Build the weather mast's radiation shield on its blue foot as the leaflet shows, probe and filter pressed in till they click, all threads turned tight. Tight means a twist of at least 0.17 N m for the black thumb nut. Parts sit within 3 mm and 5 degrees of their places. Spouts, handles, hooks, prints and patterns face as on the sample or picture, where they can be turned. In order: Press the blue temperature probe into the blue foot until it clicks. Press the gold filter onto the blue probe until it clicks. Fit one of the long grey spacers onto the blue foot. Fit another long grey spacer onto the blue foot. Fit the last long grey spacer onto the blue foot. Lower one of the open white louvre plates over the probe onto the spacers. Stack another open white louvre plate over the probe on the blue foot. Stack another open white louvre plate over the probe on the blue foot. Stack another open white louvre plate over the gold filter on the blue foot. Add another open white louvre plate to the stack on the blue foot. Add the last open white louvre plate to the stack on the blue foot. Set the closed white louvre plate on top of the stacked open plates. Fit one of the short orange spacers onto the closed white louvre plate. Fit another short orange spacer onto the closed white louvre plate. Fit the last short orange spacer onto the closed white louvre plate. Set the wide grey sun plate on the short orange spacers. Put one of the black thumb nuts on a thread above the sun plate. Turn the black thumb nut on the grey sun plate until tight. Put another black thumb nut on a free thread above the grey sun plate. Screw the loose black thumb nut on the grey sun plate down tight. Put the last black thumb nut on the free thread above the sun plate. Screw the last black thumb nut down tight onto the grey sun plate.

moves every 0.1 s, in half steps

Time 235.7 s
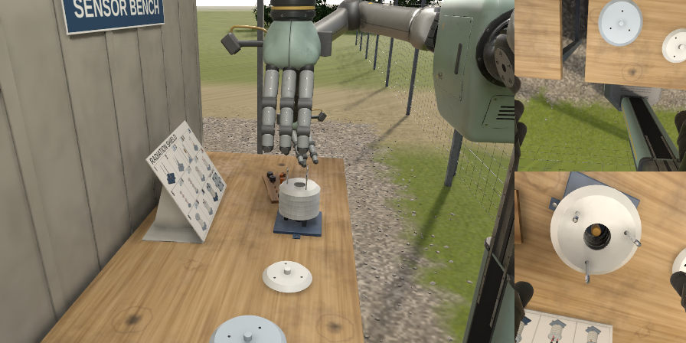C522 R528608539501600493529493405116t500433645i523600632m500567647r477603629e573508594 L512542394499600500515500599126t500576645i523426647m500426647r477426647e572467350

R489520387502530499500t500509500m500489500
R490526389502532499500t500507500m500489500
R493532392500534500500t500505500m500490500
R493536395501534502500t500505500m500490500
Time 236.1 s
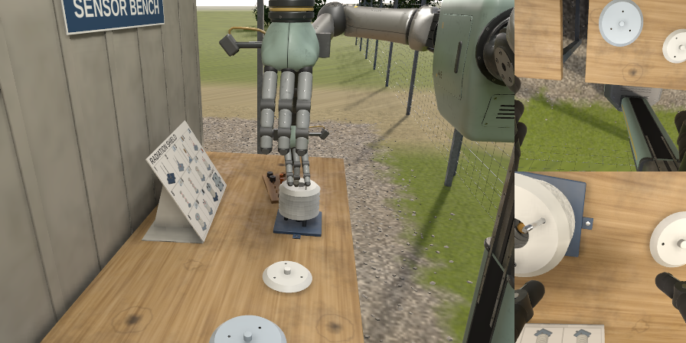C522 R525614515500600494505494400094t500442645i523600632m500554647r477603629e557512579 L511542394499600501515500599126t500576645i523426647m500426647r477426647e571466350

R492542397501534502500t500506500m500489500e440536414
R492546400500534500500t500507500m500489500e446538409
R492552403500532500500t500508500m500489500
R491558404500532500500t500509500m500489500
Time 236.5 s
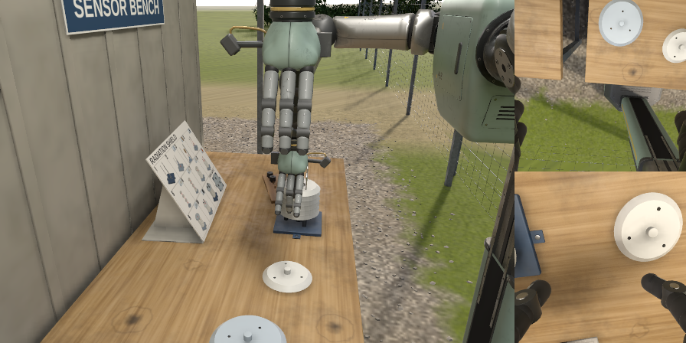C522 R523624493499600496480496402076t500448645i523600632m500542647r477603629e545521559 L511542394499600501515500599126t500576645i523426647m500426647r477426647e572467350

R492566412500530500500t500509500m500489500
R494572420500528500500t500508499m500488499
R497572436500524500500t500508499m500488499
R499570453498518501500t500508500m500494500
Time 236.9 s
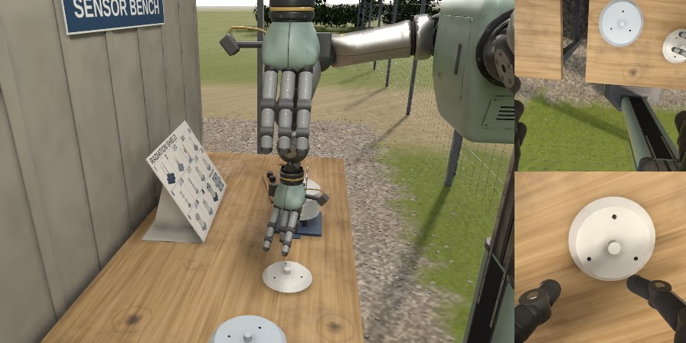C522 R521640475499600497460497408054t500457645i523600632m500529646r477603629e541534540 L511542394499600501515499599126t500576645i523426647m500426647r477426647e572467350

R499556472500512503500t500510500m500495500e503538455
R499538487500508503500t500511500m500497500e503520473
R500520497t500512500m500497500
R503508500500502500500t500502500
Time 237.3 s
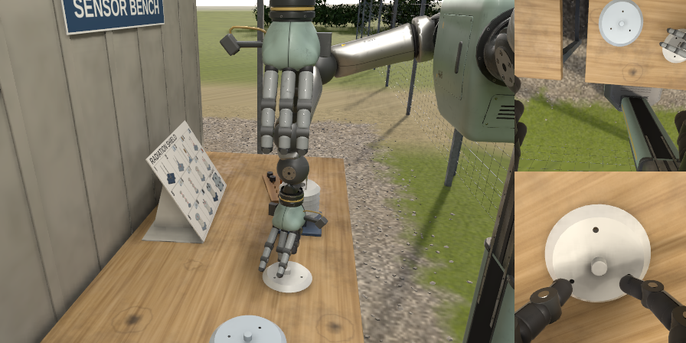C522 R520649470498600497454497411038t500468645i523600632m500524647r477603629e542540534 L511542394499600501515500599126t500576645i523426647m500426647r477426647e571466350

Rt500504499i500502498m500491498r500498502
Rt500502500i500503497m500499500r500501500
Rt500505500m500501500
hold
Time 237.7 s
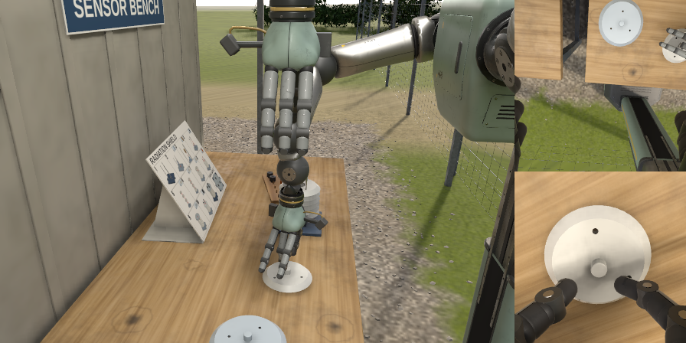C522 R520649470498600497453497412031t500471645i523599632m500521646r477603629e542540533 L511542394499600501515499599126t500576645i523426647m500426647r477426647e571466350

Rt500502499i500503497m500498499r500499500
R501498504t500507498i500501499m500487496r500498502
Rt500501500i500503497m500500501r500501499
Rt500505499i500503498m500496499r500501499
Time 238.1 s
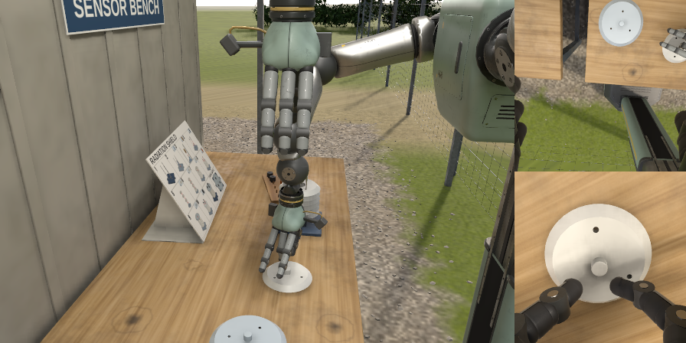C522 R520649471498600497453497412021t500476644i523598633m500515644r477600632e542540533 L511542394499600501515499599126t500576645i523426647m500426647r477426647e571466350

R503498503t500499501i500504496m500508502r500503497
Rr500503497
hold
R501508502
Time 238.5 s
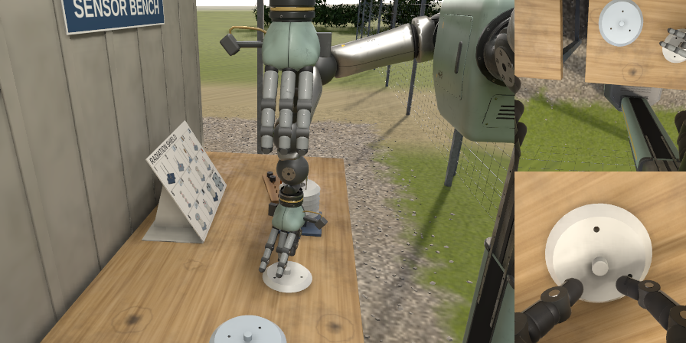C522 R520649471498600497453497412028t500476645i523602630m500522646r477600632e542540534 L511542394499600501515499599126t500576645i523426647m500426647r477426647e571466350

R501520502498498501500
R501528502
R501530502
R503524500
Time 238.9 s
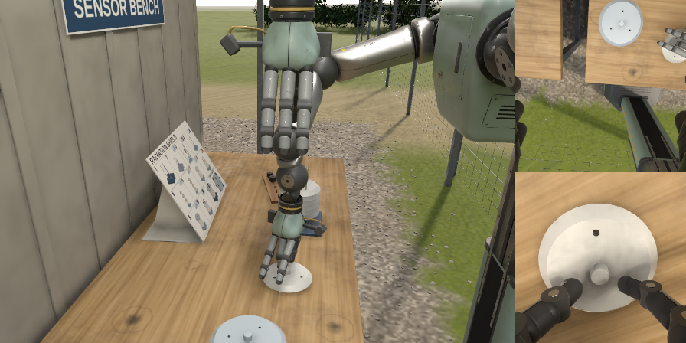C522 R520655471498600497454496411029t500476645i523602629m500523646r477600632e543543532 L511542394499600501515499599126t500576645i523426647m500426647r477426647e571466350

R503514503500500500500
R503506503
hold
hold
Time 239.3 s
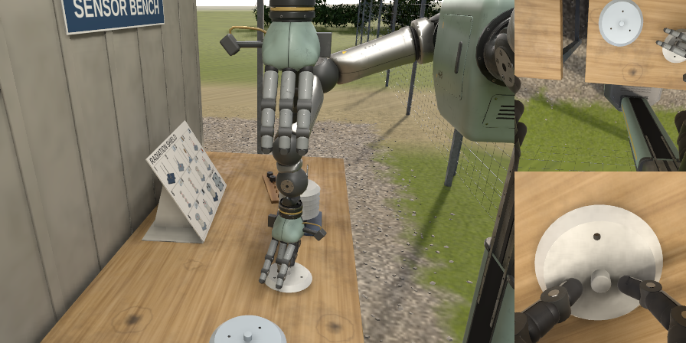C522 R520657471498600497454496411029t500476645i523602629m500523646r477600632e543545532 L511542394499600501515499599126t500576645i523426647m500426647r477426647e571466350

hold
R501500502
hold
R503502500
R503504500500502500500
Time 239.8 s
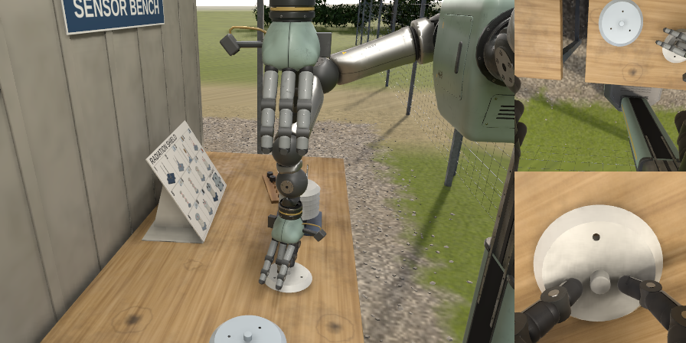C522 R520658470498600497454496411029t500476645i523602629m500523646r477600632e543545531 L511542394499600501515499599126t500576645i523426647m500426647r477426647e571466350

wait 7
Rr500503497
Rt500503500m500497500
Rt500507500m500493500
Rt500510500m500490500
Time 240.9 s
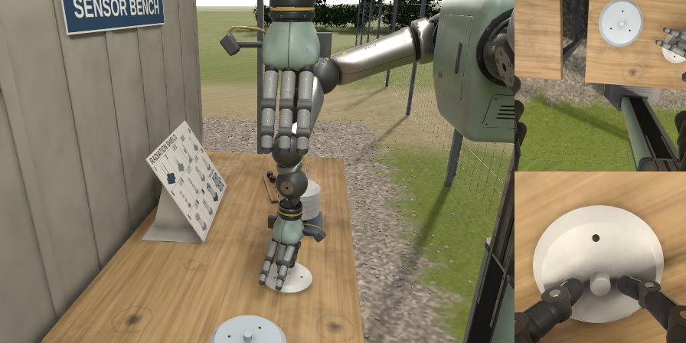C522 R520658470498600497453497412025t500477645i523602629m500521646r477599632e543546531 L511542394499600501515499599126t500576645i523426647m500426647r477426647e571466350

Rt500502499m500497499
Rt500509497i500497502m500486495r500501499
Rt500515494i500495504m500476489r500498501
Rt500520491i500494505m500471485r500496504
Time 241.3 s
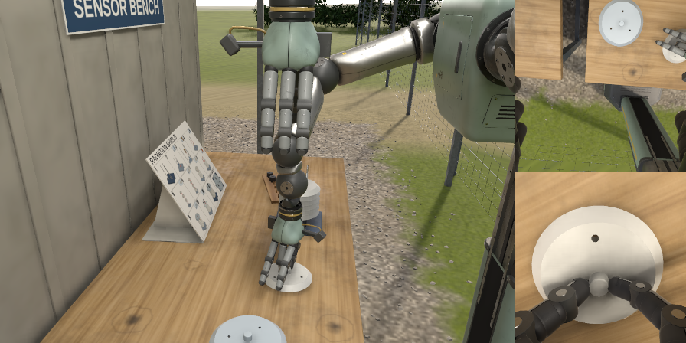C522 R520658470498600497453497412012t500483644i523600631m500513645r477597634e543546531 L511542394499600501515499599126t500576645i523426647m500426647r477426647e571466350

Ri500494505m500474487r500495504
Rt500519491i500494505r500496503
Rt500519492i500493505r500496503
Ri500493504m500473486
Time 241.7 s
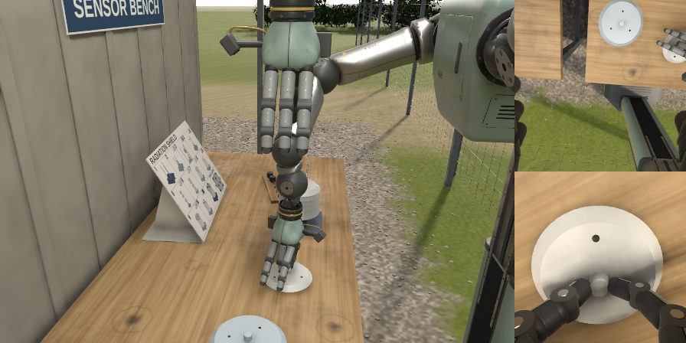C522 R520658470498600497453497412011t500484644i523593637m500513645r477592638e543546531 L511542394499600501515499599126t500576645i523426647m500426647r477426647e571466350

Ri500493504r500497502
R501496502i500493504
R503492503
R503484503i500494503
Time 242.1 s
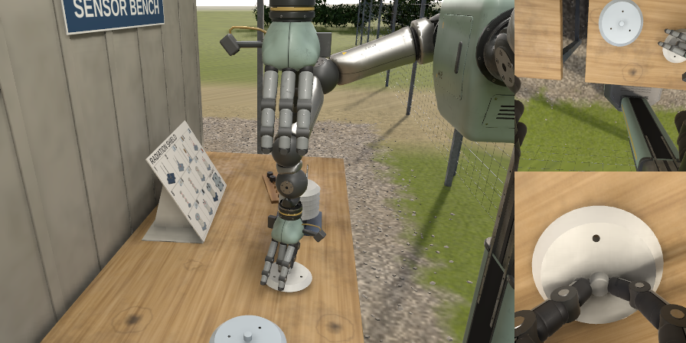C522 R520658471498600497453497412011t500484644i523585641m500513645r477589640e543545531 L511542394499600501515499599126t500576645i523426647m500426647r477426647e571466350

R503476503i500494503r500499500
R506458516500508500500
R513434539500516500500i500496502r500498501
R519422561499524498500r500495503
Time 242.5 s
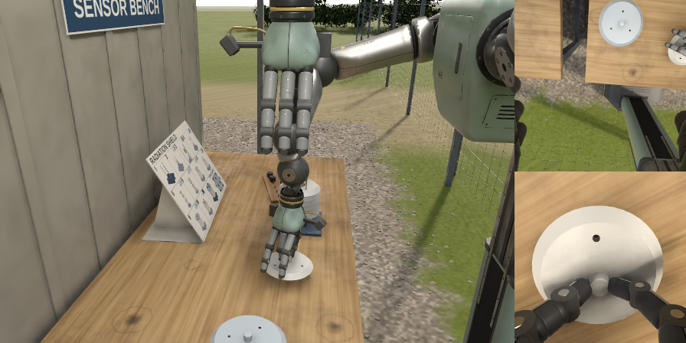C522 R521649474498600497448496414011t500484644i523580644m500513645r477587641e543541538 L511542393499600501515499599126t500576645i523426647m500426647r477426647e571466350

R524422575499530498500e507456587
R524422582500534500500e514454589
R524422582500536500500e520458583
R525424580502538499500e525454580
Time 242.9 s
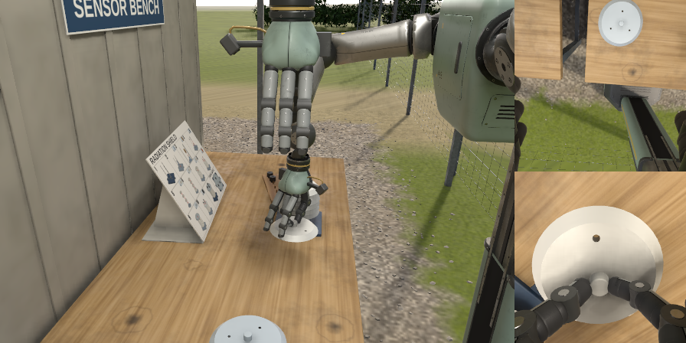C522 R525632491497600497429496430011t500484644i523578645m500513645r477583643e546531558 L511542394499600501515499599126t500576645i523426647m500426647r477426647e572466350

R525424577502536499500e525436571
R523422578500534500500e532426573
R523422578499532498500e538420568 Le495502504
R521432569500528497500e538434555
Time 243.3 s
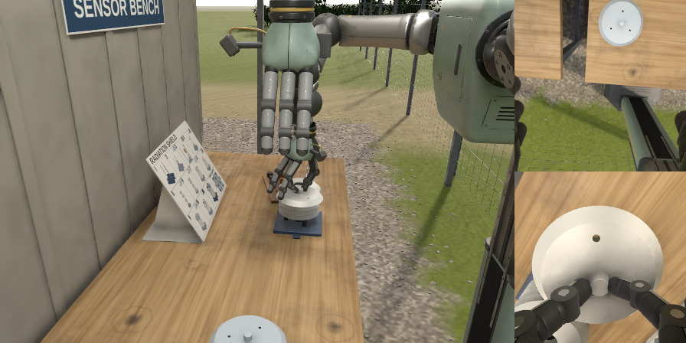C522 R530616508496600498413495451011t500484644i523578645m500513645r477583644e553516574 L511542394499600501515499599126t500576645i523426647m500426647r477426647e572467350

R519442558502522499500e535450546
R516458545502516499500e529462533
R509476529500510500500e520470520
R505490514e509482508
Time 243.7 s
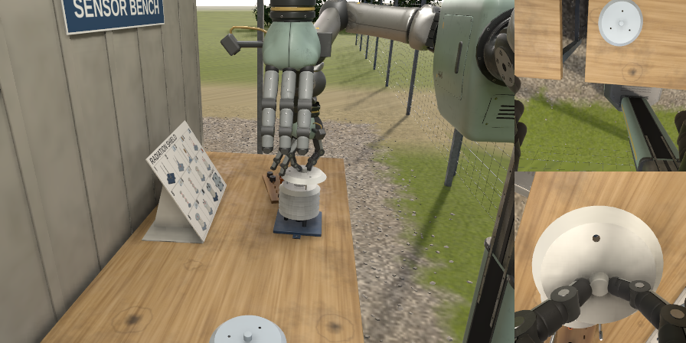C522 R533606518496600498407496462011t500484644i523578645m500513645r477583644e560507582 L511542394499600501515500599126t500576645i523426647m500426647r477426647e571467350

R502496506502502499500
hold
hold
hold
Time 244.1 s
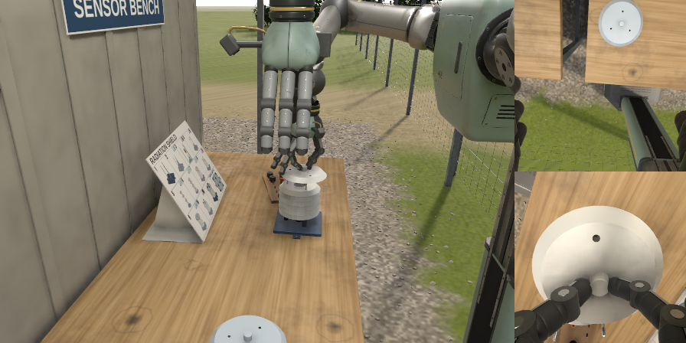C522 R533606518497600499407497463011t500484644i523578645m500513645r477583644e560506582 L511542394499600501515500599126t500576645i523426647m500426647r477426647e571467350

hold
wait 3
R504498510
R504498523498500501500
R504500544498498501500
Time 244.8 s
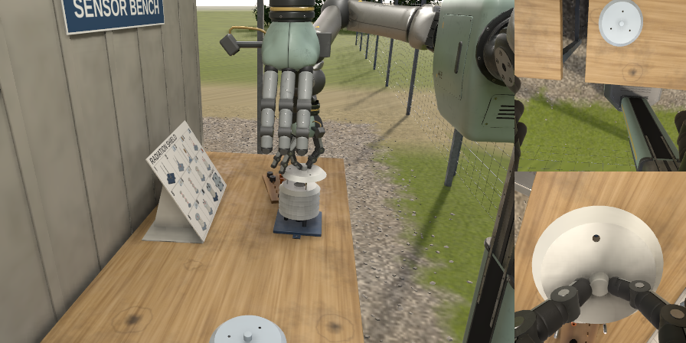C522 R533606521497600499407496463011t500484644i523578645m500513645r477583644e562506584 L511542394499600501515499599126t500576645i523426647m500426647r477426647e571467350

R503500561
R501502571
R502504572500498500500e546500540
R503504561
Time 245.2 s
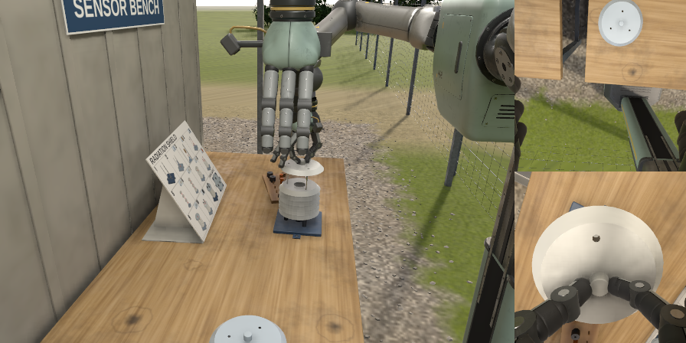C522 R533607535497600498408496462011t500484644i523578645m500513645r477583644e572507594 L511542394499600501515500599126t500576645i523426647m500426647r477426647e571467350

R501504547498498501500
R504506531
R503506519
R501506507
